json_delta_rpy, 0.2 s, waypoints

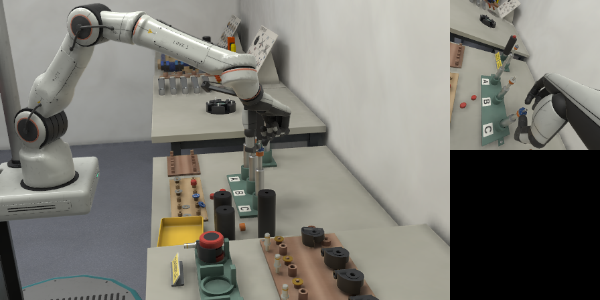R 686 -150 193, 3 2 -100, 66 75 3, 18, tips 24 39 155, 25 94 157, 9 62 105, -14 57 89, -31 55 83. Base. Camera 425 -1483 701, 11 93 -35, 99 -13 -3

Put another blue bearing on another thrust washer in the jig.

{"arm": {"position": {"x": 0.0, "y": -0.2, "z": 0.5}, "thumb": {"thumb_x": 0.1, "thumb_y": -0.7, "thumb_z": -0.1}, "middle": {"middle_x": 0.0, "middle_y": -0.1, "middle_z": 0.2}, "ring": {"ring_x": 0.0, "ring_y": -0.1, "ring_z": 2.2}, "little": {"little_x": 0.6, "little_y": 0.3, "little_z": 1.5}}}
